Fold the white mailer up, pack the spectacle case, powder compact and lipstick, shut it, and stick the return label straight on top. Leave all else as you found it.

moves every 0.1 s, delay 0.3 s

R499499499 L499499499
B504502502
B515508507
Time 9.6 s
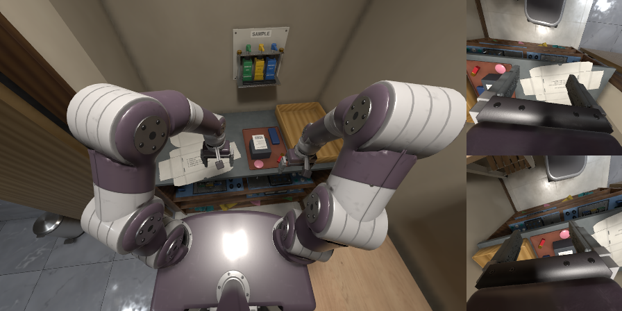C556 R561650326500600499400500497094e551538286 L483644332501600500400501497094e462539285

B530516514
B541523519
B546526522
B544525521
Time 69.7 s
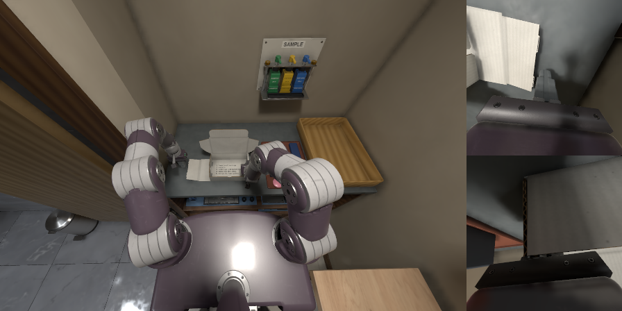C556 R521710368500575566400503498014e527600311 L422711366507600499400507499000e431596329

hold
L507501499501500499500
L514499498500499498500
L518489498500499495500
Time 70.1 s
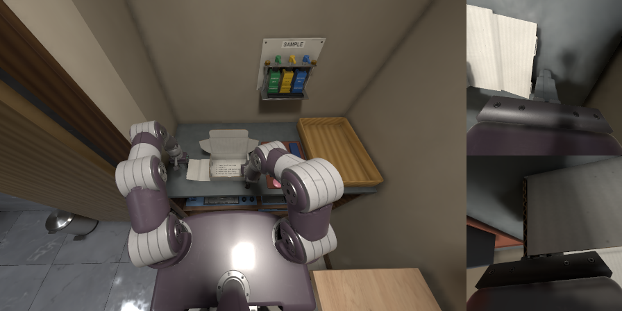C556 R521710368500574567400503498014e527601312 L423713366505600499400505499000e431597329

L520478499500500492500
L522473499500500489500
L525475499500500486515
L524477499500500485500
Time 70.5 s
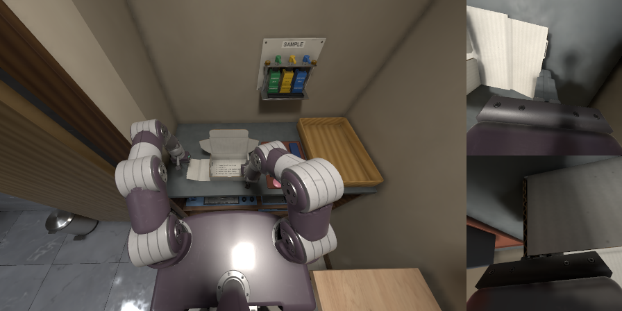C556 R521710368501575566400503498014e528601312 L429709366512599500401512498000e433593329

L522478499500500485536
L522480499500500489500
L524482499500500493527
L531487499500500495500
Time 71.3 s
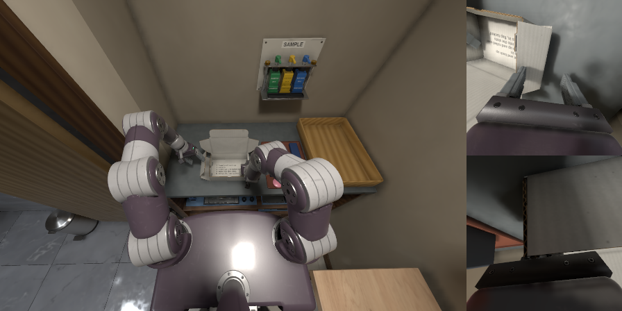C556 R521710368500575567400503498014e527601312 L451693366538592501408538499085e437583326

L527511499500500500478
L522507498
L517504498500500503493
L508507499500500508500
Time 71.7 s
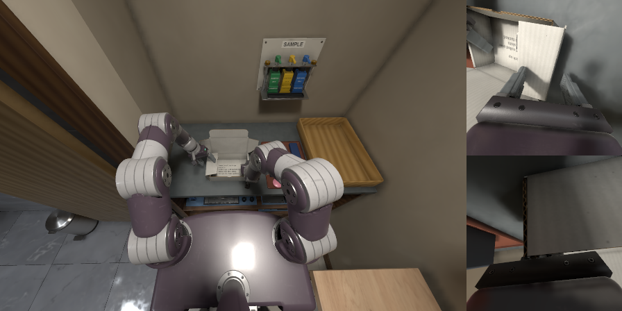C556 R521710368500575566400503498014e527601311 L465698366540591501409540498055e445587328

L500511499500501513492
L498515499500501516500
L498517499500500516491
L495516499500500515500
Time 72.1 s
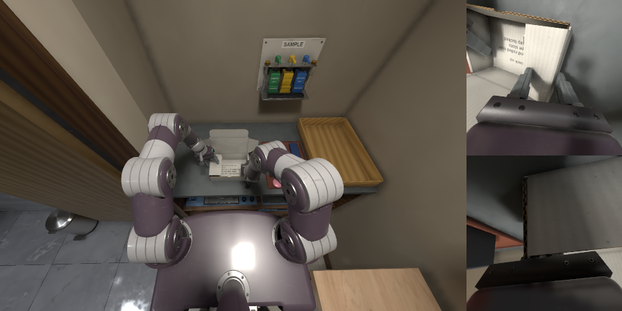C556 R521710368501575566400502498014e527601312 L468701366530595500405530498042e452587328

L495515499500500514490
L493510500500500514487
L494507500500500513500
L495506500500500508500
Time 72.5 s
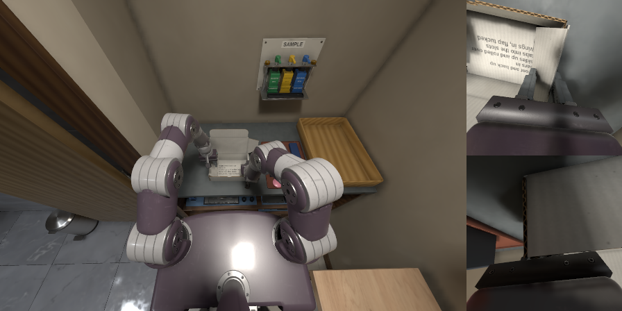C556 R521711368501575566400503498014e527601312 L466707366507600500400507499025e459590330

hold
L498503500500500501497
hold
hold
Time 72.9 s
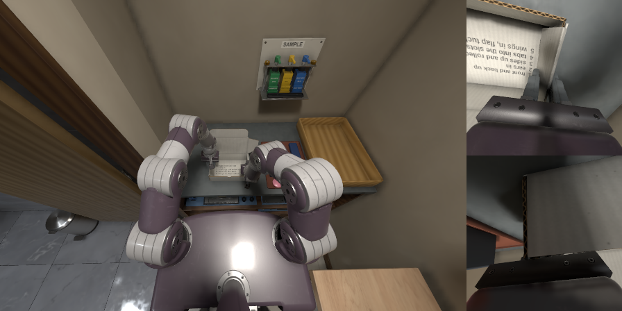C556 R520710368501575566400503498014e527601312 L465708366496600499400496499022e462591331

hold
hold
hold
L499502501507500498506
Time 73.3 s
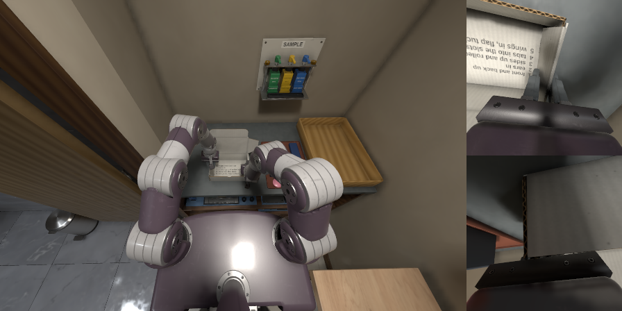C556 R521710368501575566400503498014e527601312 L465709366496600499400496499022e463591331

L500502502513500495500
L501501502516500493500
L501499502516500493500
L499499502516500496500
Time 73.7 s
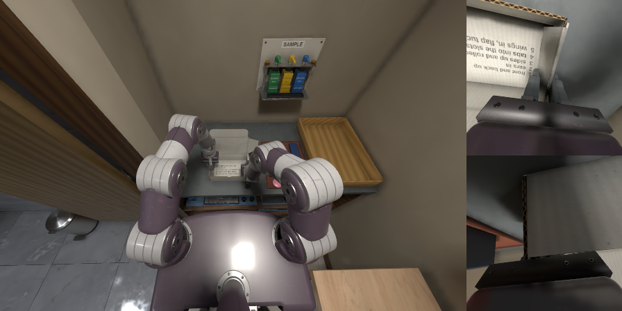C556 R521710368500575566400503498014e527601312 L465709367499600509400499498028e462590330

L497500502515499498500
L498500501515499498500
L498502500516499500500
L498504500517499503500e501516474
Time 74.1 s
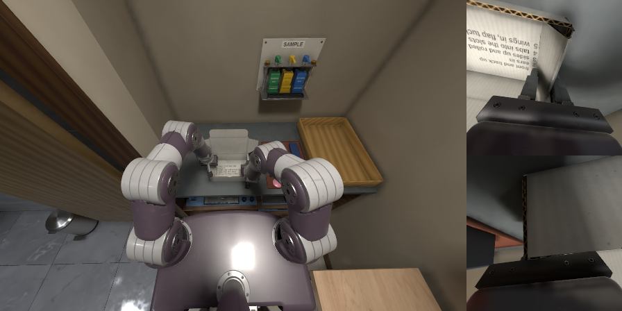C556 R521710368500574567400503497014e527601312 L465709368505595531400506498028e459592317

L499504499515500506500
L498504499513501508472
L497504499508500507500
hold
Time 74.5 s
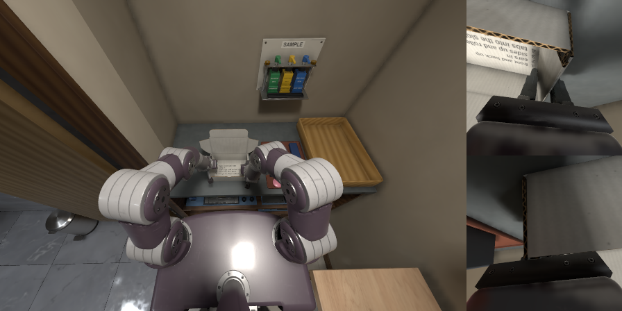C556 R520710368500575567400503497014e527601312 L465709369501585553400503498028e459599305

L500502497
hold
hold
hold
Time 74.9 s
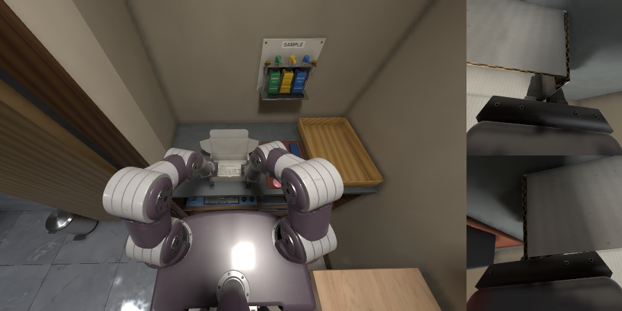C556 R521710368500575566400502497014e528601312 L464710369497581559400498498014e461600305

hold
hold
hold
hold
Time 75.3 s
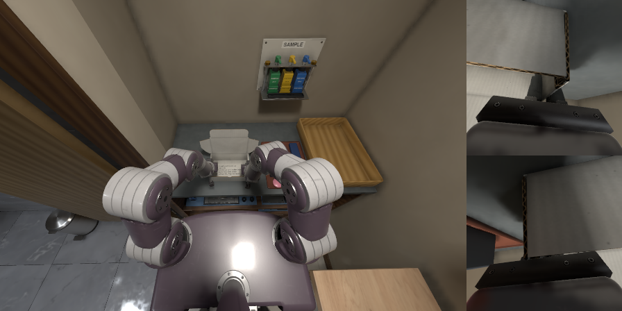C556 R521710368500575566400502497014e528601312 L464710369497581559400498498014e461600305

hold
L501504497501501502506
L501506498503501502500
L500508498503500501500
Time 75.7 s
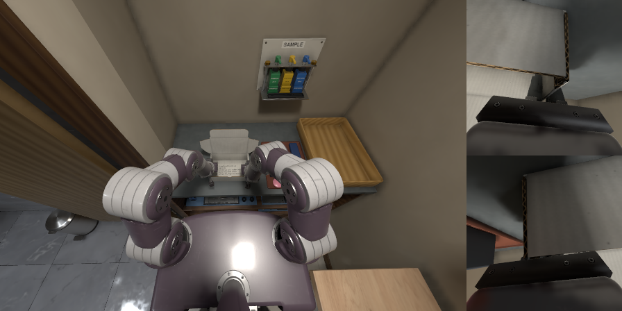C556 R521710368500575566400502497014e528601312 L464710369497581559400498498013e461600305

L499510497503500501506
L499512497503500501500
L499513497503501501500
L498514497504501501500
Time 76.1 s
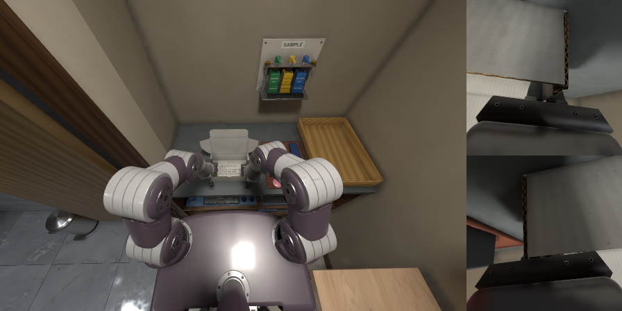C556 R521711369500575566400502498014e527601312 L463710370497577564400498498014e460602305

L498515497505501501500
L498515497
L498515497504501501500
hold
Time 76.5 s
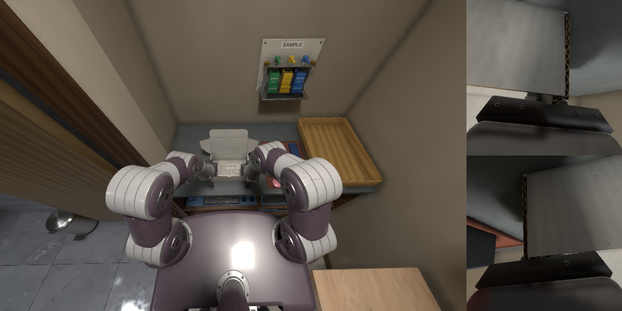C556 R520711369500575566400503498014e526601313 L463711371497576565400497498014e460604305

hold
L498516497503501501509e501515504
L498518497e502516506
Le501516505
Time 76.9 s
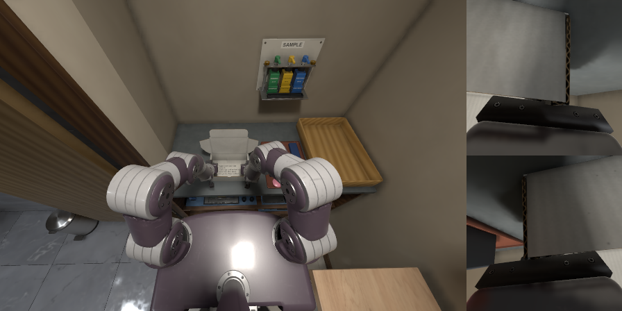C556 R520710369500575566400502498014e526601313 L463711371497575566400497498014e460604305

hold
hold
hold
hold
